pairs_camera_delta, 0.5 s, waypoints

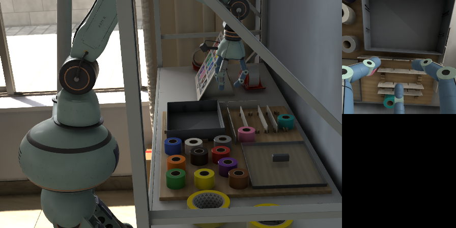R 185 -105 1674, -9 92 38, 44 -31 84, 58, tips 0 -44 147, 29 17 147, -29 17 147. Base. Camera 736, -5 -92 -39

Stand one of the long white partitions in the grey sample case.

position x=+16 y=+53 z=+38 rotation rx=+0.0 ry=+2.8 rz=+1.5 grip=-34 thumb thumb_x=+0 thumb_y=+23 thumb_z=+0 index index_x=-13 index_y=-8 index_z=+0 middle middle_x=+13 middle_y=-8 middle_z=+0 | base forward=+0 left=+0 turn_left=+0.0
